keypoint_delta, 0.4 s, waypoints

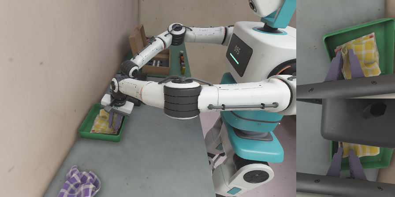R -125 575 670, -22 97 2, -96 -22 19, 19. L -142 580 572, -21 97 11, -96 -23 18, 18. Base. Camera 624, 2 58 81, 100 -4 0

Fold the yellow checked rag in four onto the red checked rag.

R510467499505501499493498501 L509467499493497501505500499 B500500500
